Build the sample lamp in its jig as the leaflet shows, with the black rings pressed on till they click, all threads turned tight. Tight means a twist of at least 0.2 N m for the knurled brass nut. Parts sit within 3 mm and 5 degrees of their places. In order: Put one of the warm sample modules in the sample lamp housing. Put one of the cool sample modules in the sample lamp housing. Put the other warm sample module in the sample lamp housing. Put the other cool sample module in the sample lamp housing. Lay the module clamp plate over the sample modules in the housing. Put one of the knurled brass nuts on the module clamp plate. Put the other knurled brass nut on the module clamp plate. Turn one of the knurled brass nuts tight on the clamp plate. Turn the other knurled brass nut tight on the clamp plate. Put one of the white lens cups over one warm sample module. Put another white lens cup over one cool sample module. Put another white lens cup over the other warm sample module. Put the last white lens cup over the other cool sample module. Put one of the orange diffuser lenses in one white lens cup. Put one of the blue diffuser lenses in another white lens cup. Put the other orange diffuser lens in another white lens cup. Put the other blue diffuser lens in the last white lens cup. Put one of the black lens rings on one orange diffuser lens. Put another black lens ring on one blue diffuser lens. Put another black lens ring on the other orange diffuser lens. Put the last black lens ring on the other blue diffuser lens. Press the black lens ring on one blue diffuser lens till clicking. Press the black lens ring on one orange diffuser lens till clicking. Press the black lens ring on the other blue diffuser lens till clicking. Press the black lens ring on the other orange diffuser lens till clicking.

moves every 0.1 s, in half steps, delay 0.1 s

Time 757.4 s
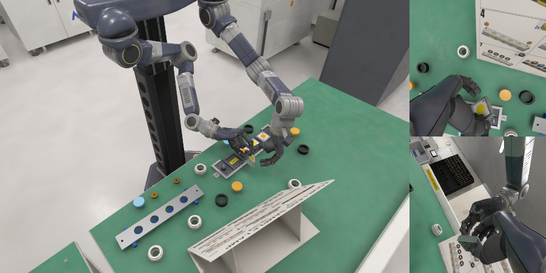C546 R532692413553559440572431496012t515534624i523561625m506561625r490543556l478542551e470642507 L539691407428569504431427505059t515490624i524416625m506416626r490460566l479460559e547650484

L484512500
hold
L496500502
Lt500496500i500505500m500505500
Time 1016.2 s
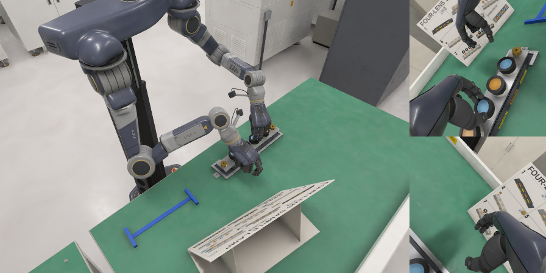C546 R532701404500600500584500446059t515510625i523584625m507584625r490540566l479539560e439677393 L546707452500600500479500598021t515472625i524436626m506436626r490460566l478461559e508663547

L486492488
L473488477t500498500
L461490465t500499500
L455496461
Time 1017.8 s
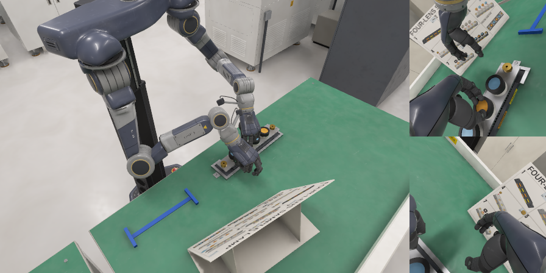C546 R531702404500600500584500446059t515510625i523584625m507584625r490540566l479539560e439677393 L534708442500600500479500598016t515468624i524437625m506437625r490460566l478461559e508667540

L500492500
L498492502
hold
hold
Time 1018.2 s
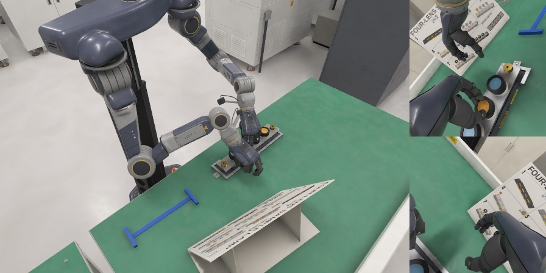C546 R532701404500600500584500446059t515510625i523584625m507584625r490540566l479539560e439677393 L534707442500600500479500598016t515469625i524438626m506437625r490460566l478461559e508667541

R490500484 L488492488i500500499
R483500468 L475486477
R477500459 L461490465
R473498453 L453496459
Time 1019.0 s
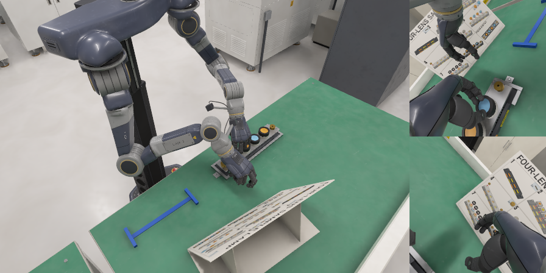C546 R524702391500600500584500446059t515510625i523584625m507584625r490540566l479539560e430680398 L523707431500600500479500598016t515469625i524438625m506437625r490460566l478461559e507671532

L500514502
L498516502
L498520502
L500524502i500500501
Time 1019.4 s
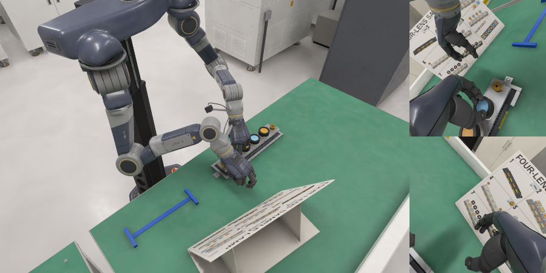C546 R524701391500600500584500446059t515510625i523584625m507584625r490540566l479539560e430679398 L523708431500600499479501598016t515469624i524438625m506438625r490460566l478461559e506671532

hold
L500520502
L500506502i500499500
L500492502
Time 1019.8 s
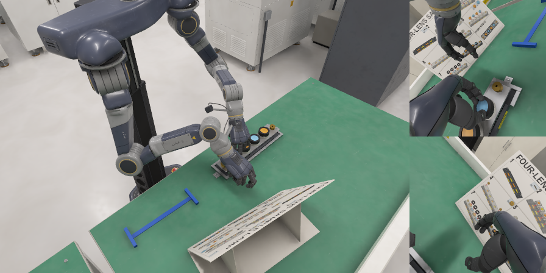C546 R524702391500600500584500446059t515510625i523584625m507584625r490540566l479539560e430680397 L523708431500600500479500598016t515469624i524438626m506437625r490460566l478461559e506671532

L498490502
hold
L496496502
L498498500500500500500
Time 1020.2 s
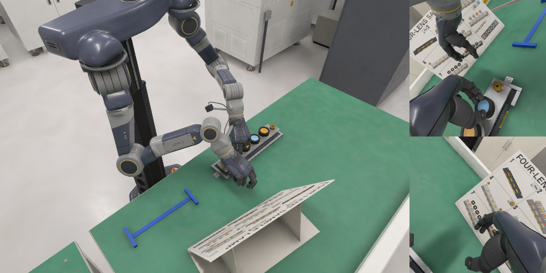C546 R525701391500600500584500446059t515510625i523584625m507584625r490540566l479539560e430680397 L523707431500600500479500598016t515469625i524437625m506437625r490460566l478461559e507671532

hold
hold
Li500501500
L498498502
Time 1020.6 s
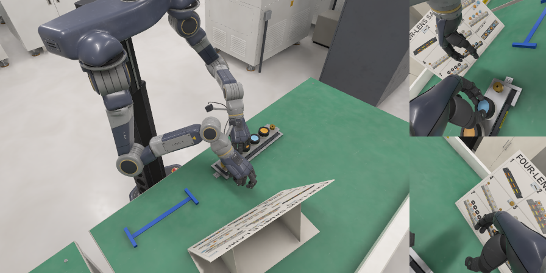C546 R525701390500600500584500446059t515510625i523584625m507584625r490540566l479539560e430680397 L523707431500600500479500598016t515469625i524437625m506437625r490460566l478461559e507671532

L504494508
L516488518
L533484531
L547488545e513478536
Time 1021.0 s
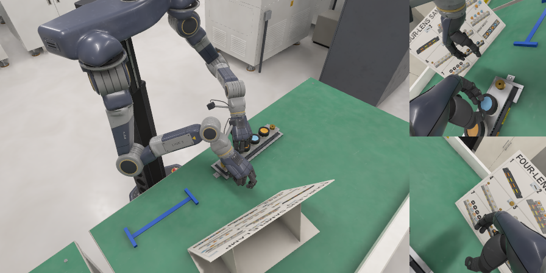C546 R525701390500600500584500446059t515510625i523584625m507584625r490540566l479539560e430680398 L527705435500600500479500598016t515469625i524438625m506437625r490460566l478461559e508670535

L558494554e511474544
L566496562
L570498566
L572500566
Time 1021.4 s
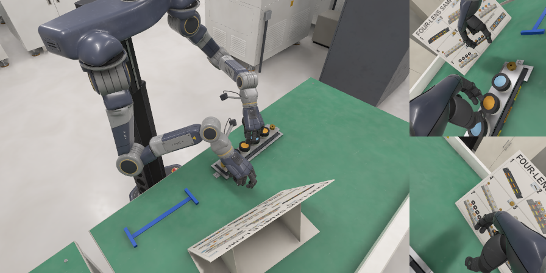C546 R525701391500600500584500446059t515510625i523584625m507584625r490540566l479539560e430680398 L541704448500600500479500598016t515469625i524438625m506437625r490460566l478461559e509664545

L568502562
L562506558
L549510547
L535514535
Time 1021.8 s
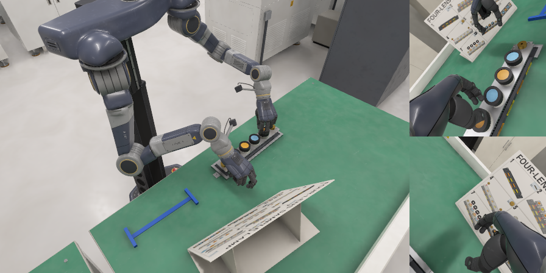C546 R525701391500600500584500446059t515510625i523584625m507584625r490540566l479539560e430680398 L555705460499600500479500598016t515469625i524438625m506437625r490460566l478461559e509660550

L521516521
L508516508
L500514500
L496518500i500499500e502500500
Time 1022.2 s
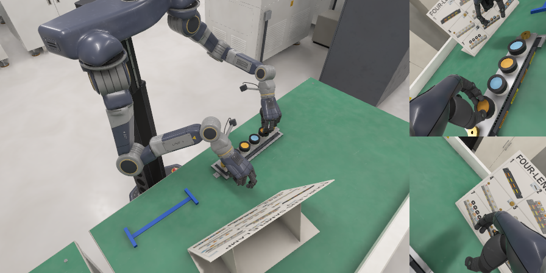C546 R524701391500600500584500446059t515510625i523584625m507584625r490540566l479539560e430679398 L558708463500600500479500598016t515469625i524439625m506438625r490460566l478461559e509660550

L496522500e500502500
L498526500
L498528500i500499500
Lt500499500
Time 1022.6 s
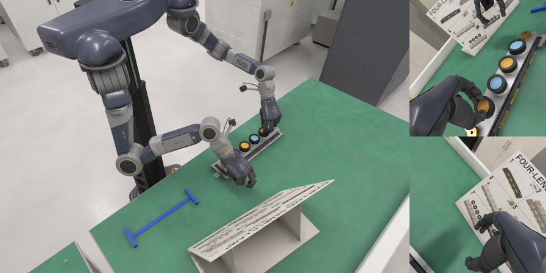C546 R524701391500600500584500446059t515510625i523584625m507584625r490540566l479539560e430680397 L558708463500600500479500598016t515469624i524438625m506438625r490460566l478461559e510660551

L498518500
L498502500
L498494500
L496494500
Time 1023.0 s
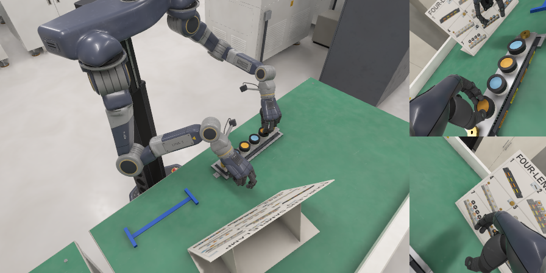C546 R525702390500600500584500446059t515510625i523584625m507584625r490540566l479539560e430680397 L559708463499600500479499598016t515468624i524437625m506437625r490460566l478461559e510660551

hold
L494496500
hold
L498490500t500509500i500492500m500492500
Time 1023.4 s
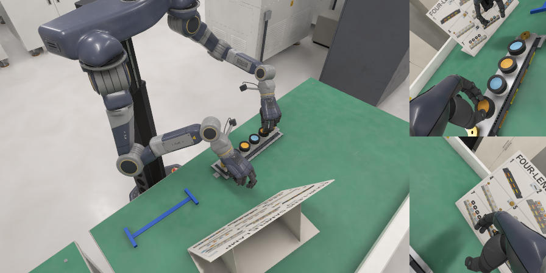C546 R524701391500600500584500446059t515510625i523584625m507584625r490540566l479539560e430680397 L558707463500600500479500598016t515468624i524437625m506437625r490460566l478461559e509660551

L498474500t500518500i500483500m500483500
R498500500 L498456500t500524500i500477500m500476500
L498442500t500520500i500481500m500481500
L494432502
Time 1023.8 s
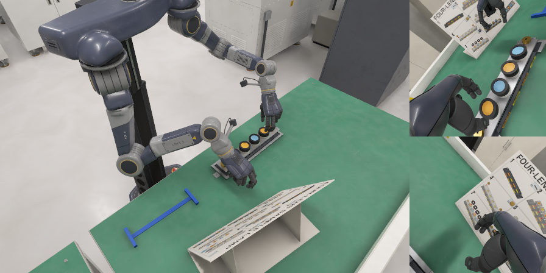C546 R525702391500600500584500446059t515510625i523584625m507584625r490540566l479539560e430680398 L558699463500600500479500598062t515491625i524414626m506414626r490460566l478461559e512657552

L490424504e524468513
L482428506t500501500
L470442513
L466466517
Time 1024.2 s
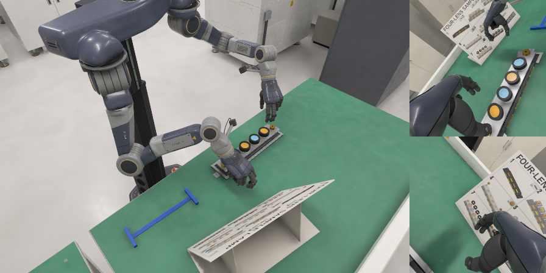C546 R525702391500600500584500446059t515510625i523584625m507584625r490540566l479539560e430680398 L555684465500600500479500598070t515496624i524411625m506411625r490460566l478461559e514652556

L464490517
L472502513
hold
hold
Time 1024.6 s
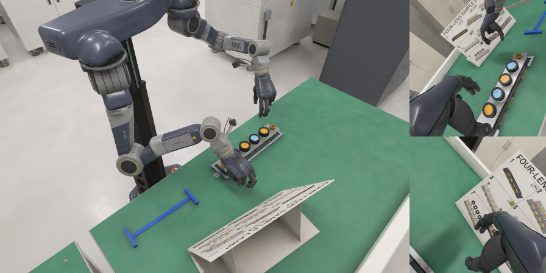C546 R524701391500600500584500446059t515510625i523584625m507584625r490540566l479539560e430680398 L550683468500600500479500598070t515496624i524411625m506411625r490460566l478461559e510653558

L498500500
hold
hold
hold
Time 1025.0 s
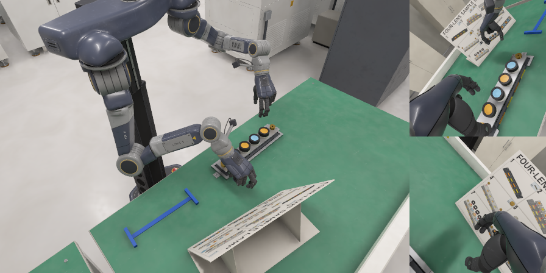C546 R525702391500600500584500446059t515510625i523584625m507584625r490540566l479539560e430680397 L550683468500600500479500598070t515496624i524411625m506411625r490460566l478461559e510653558

hold
hold
hold
hold
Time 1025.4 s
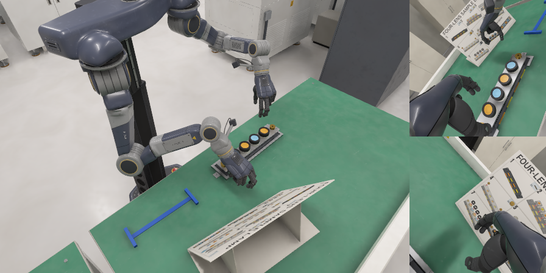C546 R525702391500600500584500446059t515510625i523584625m507584625r490540566l479539560e430680398 L550683468500600500479500598070t515496624i524411625m506411625r490460566l478461559e510653558

hold
hold
hold
hold
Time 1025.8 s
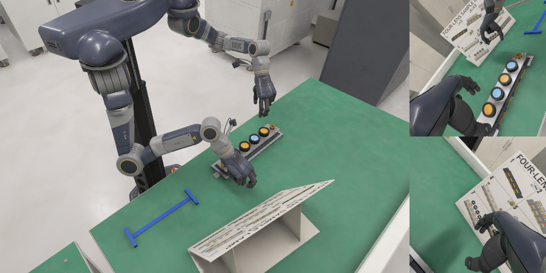C546 R525702391500600500584500446059t515510625i523584625m507584625r490540566l479539560e430680398 L550683468500600500479500598070t515496624i524411625m506411625r490460566l478461559e510653558

done
